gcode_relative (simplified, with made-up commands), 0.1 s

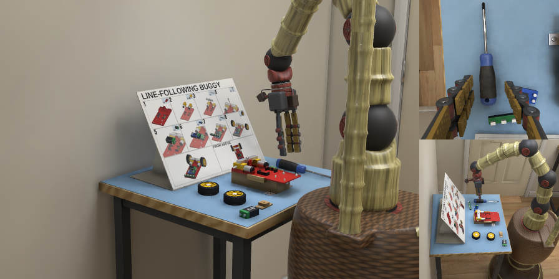R 408 -257 74, -18 1 -98, -1 100 1, 50. Camera -536 1262 534, 62 -75 -24, -77 -64 1

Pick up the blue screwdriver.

G91 G1 X-0.4 Y-1.4 Z-5.9 A-0.3 B-0.3 C0.5 S50.3
